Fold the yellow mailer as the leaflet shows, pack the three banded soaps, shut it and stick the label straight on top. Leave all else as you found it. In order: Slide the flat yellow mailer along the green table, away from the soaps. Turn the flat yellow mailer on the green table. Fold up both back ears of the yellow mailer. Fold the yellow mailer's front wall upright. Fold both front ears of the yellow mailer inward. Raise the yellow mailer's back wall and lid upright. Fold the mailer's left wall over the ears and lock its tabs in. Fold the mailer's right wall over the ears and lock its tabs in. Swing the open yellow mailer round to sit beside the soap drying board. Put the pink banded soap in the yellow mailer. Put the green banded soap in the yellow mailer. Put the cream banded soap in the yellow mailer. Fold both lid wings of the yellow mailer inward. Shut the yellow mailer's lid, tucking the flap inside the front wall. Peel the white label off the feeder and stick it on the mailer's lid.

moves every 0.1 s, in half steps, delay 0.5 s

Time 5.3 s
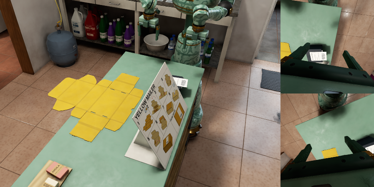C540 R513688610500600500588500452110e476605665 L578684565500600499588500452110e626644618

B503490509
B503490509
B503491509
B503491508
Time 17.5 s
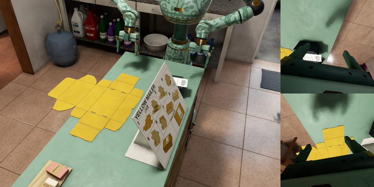C540 R480704588487594468592500462110e456623663 L584709564487594468592500461110e657629587

Re489524500 Le507524490
Re489524500 Le507524490
Re489524500 Le506524489
R499500501e489524500 Le506526489
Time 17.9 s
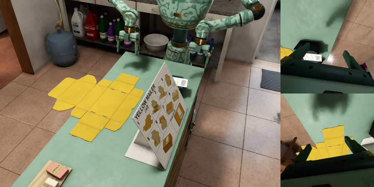C540 R480704587487594468592500462110e453628664 L584709564487594469592500461110e659634585

Re489524497 Le505526490
Re489524497 Le503526489
Re490524495 Le503526489
Re490524495 Le503524489
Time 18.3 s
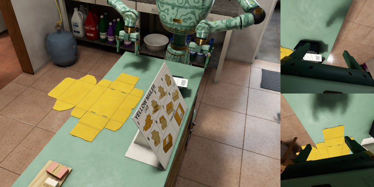C540 R480704587487594468592500462110e450633664 L584709564487594469592500461110e661639583

Re490524495 Le502522487
Re490524495 Le502524487
Re492524494 Le502524487
Re492524494 Le500522489
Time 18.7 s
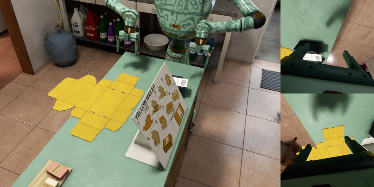C540 R480704588487594468592500462110e448638664 L584709564487594468592500461110e662645581

Re492522494 Le499522487
Re492522494 Le499522487
R499502501e493522493 Le499522487
Re493520493 L499500499e499518487
